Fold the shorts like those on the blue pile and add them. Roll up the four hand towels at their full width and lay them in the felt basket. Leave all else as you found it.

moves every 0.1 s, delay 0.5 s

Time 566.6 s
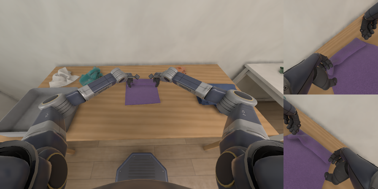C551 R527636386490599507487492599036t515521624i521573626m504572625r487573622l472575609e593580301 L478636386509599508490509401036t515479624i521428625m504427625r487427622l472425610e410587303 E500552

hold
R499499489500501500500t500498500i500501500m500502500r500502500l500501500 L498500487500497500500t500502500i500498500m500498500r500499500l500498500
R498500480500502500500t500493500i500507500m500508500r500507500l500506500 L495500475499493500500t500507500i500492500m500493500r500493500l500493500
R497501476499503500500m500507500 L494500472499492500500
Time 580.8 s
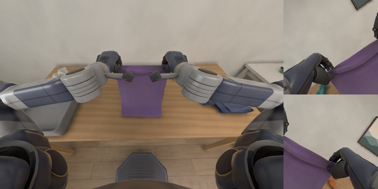C551 R526567343491582556501443582002t517545621i521561625m504562625r488557622l473559609e608553293 L473567344510582556500557418006t516458622i520437626m503437625r487443622l473441609e390556295 E500552

R501526526499500500500e497515502 L500526526
R501525526499500500500e495515503 L500525526499500500500
R500526526499500501500e496514503 L500525526498501499500
R500526527499500501500e494514504 L500525526
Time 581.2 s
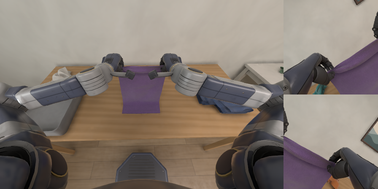C551 R526576355491583555501445583002t517545621i521561625m504562625r488557622l473559609e608559294 L473576355510583555500555416006t516458622i520437626m503438625r487443622l473441609e390562295 E500552

R500525527499500500500 L500526526499500500500i500511497
R501525526499500500500 L500526526
R501526526499500500500 L501526526499500500500
R501525526499500500500e490509507 L500525526e511508508
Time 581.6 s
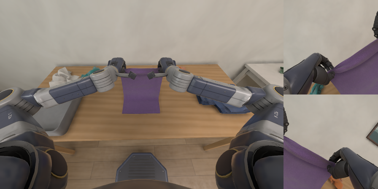C551 R526588367491584553501447585002t517545621i521561625m504562625r488557622l473559609e607565294 L473589367510584553499553415006t516458622i520437626m503438625r487443622l473441609e392568295 E500552

R500518519499500500500 L500518519499500500500e508504506
R500507508 L500507508
hold
hold
